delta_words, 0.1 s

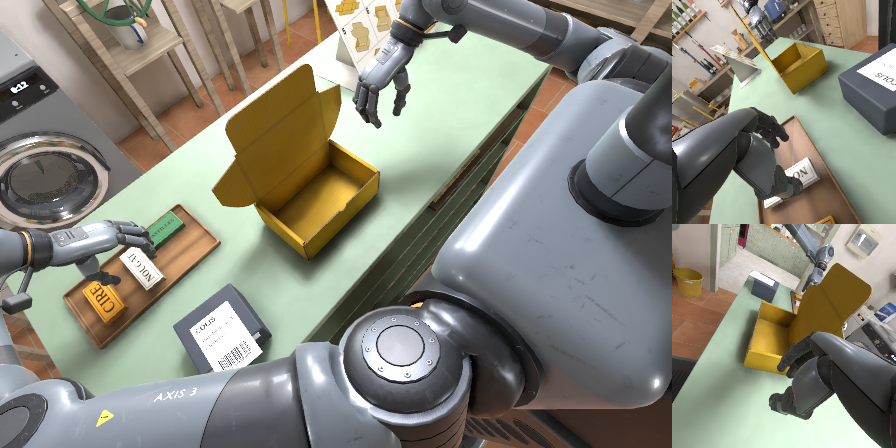R 63 507 537, 8 99 -14, -89 1 -46, 34, tips 17 21 124, 26 72 125, 6 72 125, -15 72 121. L -433 557 239, 4 100 -3, -67 0 -75, 58, tips 17 -10 124, 27 -84 124, 6 -84 124, -16 -84 121. Base. Camera 646, -7 87 48, 100 8 0

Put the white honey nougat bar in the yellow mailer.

R right 0 open 1t500500500i500500500m500500500r500500500 L left 4 down 33 away 1 cw 1 open 1t500500500i500500500m500500500r500500500 B500500500
